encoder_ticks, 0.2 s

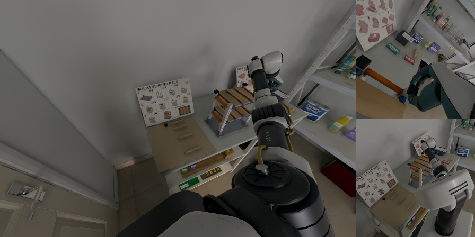R joints 44 63 47 10 -87 57, 313 -824 310, 0 0 -100, -17 -99 0, 19, tips 14 29 124, 24 64 125, 6 63 125, -10 43 56, -22 42 51. Torso joints 457. Base. Camera 60 -51 712, 60 -37 -71, -53 -85 0
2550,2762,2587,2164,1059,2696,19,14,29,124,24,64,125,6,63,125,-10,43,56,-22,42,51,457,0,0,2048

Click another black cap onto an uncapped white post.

2505,2780,2620,2205,1060,2717,4,17,51,117,22,53,122,5,52,121,-11,43,55,-21,41,52,457,0,0,2048
